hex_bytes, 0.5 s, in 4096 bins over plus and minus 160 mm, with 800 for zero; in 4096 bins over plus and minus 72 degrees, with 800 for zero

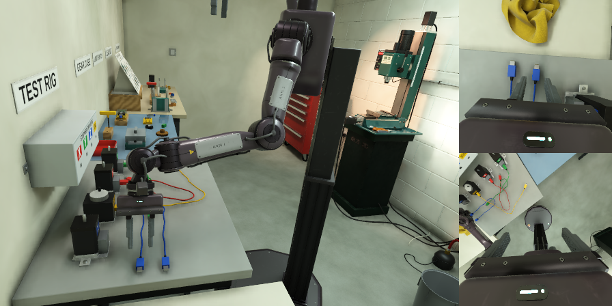R -47 -85 1214, 0 100 0, 28 0 96, 110. L -184 501 593, 9 91 -41, -97 -1 -23, 38. Base. Camera 559, 3 37 93, 100 -8 0

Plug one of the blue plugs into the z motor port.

8008008008008008000007E9817A31800800800A82800800800
